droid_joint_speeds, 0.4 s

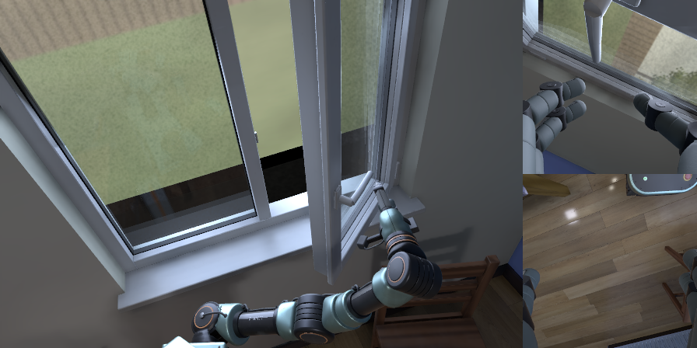R joints 16 131 135 -49 75 124, 314 -327 1038, 0 0 -100, 0 100 0, 126, tips 0 -75 146, 12 74 147, -12 74 147. L joints 109 -10 41 88 107 51, 542 364 1468, -1 98 -18, -34 17 92, 44, tips 0 31 145, 12 -30 146, -12 -30 147. Torso joints 576. Camera 373 -221 2123, -12 72 -68, 99 3 -15

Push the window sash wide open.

[-0.01, 0.00, 0.00, 0.00, 0.00, 0.00, 0.00, 0.000, 0.000, 0.000, 0.000, 0.000, 0.000, 0.000, 0.000, 0.000, 0.54, -0.07, -0.11, 0.37, 0.13, -0.15, 0.65, 0.000, 0.000, 0.000, 0.000, 0.000, 0.000, 0.000, 0.000, 0.000, 0.000]
